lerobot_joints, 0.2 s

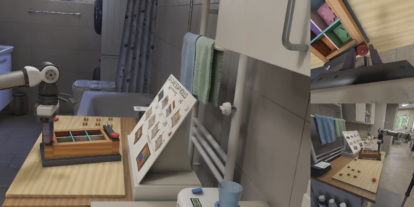R joints 97 92 -78 119 -82 99 -153, 569 -258 115, 0 0 -100, -8 -100 0, 37. Torso joints 616. Camera 760 -1424 552, 14 96 -25, 99 -13 7
{"j1.pos": 97.5, "j2.pos": 92.3, "j3.pos": -78.4, "j4.pos": 118.9, "j5.pos": -82.1, "j6.pos": 98.9, "j7.pos": -153.0, "grip.pos": 33, "t1.pos": 615.7}

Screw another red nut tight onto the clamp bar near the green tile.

{"j1.pos": 97.4, "j2.pos": 92.2, "j3.pos": -78.4, "j4.pos": 118.7, "j5.pos": -82.3, "j6.pos": 99.0, "j7.pos": -156.4, "grip.pos": 1, "t1.pos": 615.7}
